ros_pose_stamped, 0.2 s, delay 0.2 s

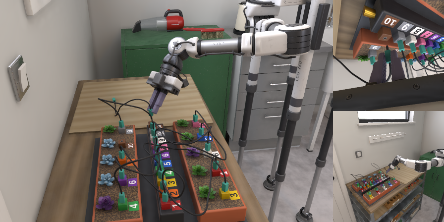R 794 202 124, 57 32 -76, -47 88 2, 11. Base. Camera 1076 1047 609, -32 -81 -48, -93 37 -1
pose: {position: {x: 0.7937, y: 0.2016, z: 0.1245}, orientation: {x: -0.223, y: 0.911, z: 0.091, w: 0.334}}
gripper: {position: 0.0107}
base: {forward: 0.0000, left: 0.0000, turn_left: 0.000}

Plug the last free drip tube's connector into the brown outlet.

pose: {position: {x: 0.7936, y: 0.2004, z: 0.1196}, orientation: {x: -0.223, y: 0.911, z: 0.089, w: 0.335}}
gripper: {position: 0.0000}
base: {forward: -0.0001, left: -0.0001, turn_left: 0.000}
